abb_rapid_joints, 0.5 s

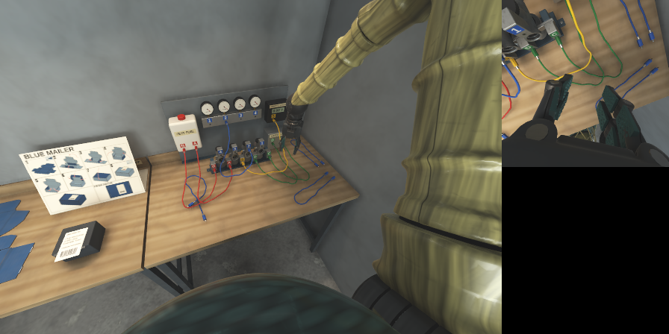R joints 142 23 -1 105 -35 -35 52, 735 -404 228, 8 -5 -100, -62 -78 -1, 54. Torso joints 756. Base. Head -17 44. Camera 129 -24 759, 69 -21 -69, -29 -96 0
MoveAbsJ [142.4,22.5,-0.6,104.8,-34.6,-35.0,51.8], vmax, fine, tool0;
g_MoveTo 54.3;
Set_torso [756.4];
Set_base [0.0,0.0,0.0];
Set_head [-16.9,43.9];

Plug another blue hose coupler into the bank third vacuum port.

MoveAbsJ [140.3,29.0,-10.2,100.7,-33.2,-32.9,55.2], vmax, fine, tool0;
Set_base [0.1,0.0,0.0];
Set_head [-16.8,43.9];
